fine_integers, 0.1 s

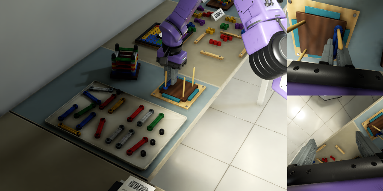R 359 8 1042, 0 0 -100, 0 100 0, 94. L 480 271 819, 0 0 -100, 87 49 0, 14. Base. Camera -454 886 1622, 69 -37 -62, -48 -88 0
35901,766,104153,-1,-31414,-4,9400,47991,27126,81945,-15911,-27067,65,1438,0,0,0

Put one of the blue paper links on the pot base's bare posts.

35872,754,104164,-1,-31415,-3,9400,48017,27125,81396,-16038,-26981,-70,2438,12,0,-4
